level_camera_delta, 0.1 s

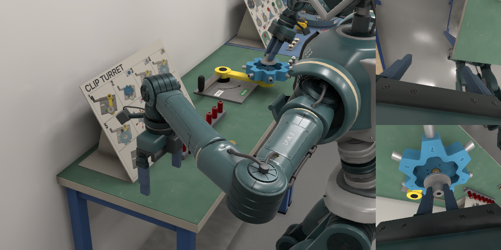R 307 651 1653, -40 91 -13, 31 0 -95, 23. L -53 618 853, -1 100 1, 53 0 85, 110. Base. Camera 798, 0 50 87, 100 -1 0

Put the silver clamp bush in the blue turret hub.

R501504500500500500477 L500500500 B500500500
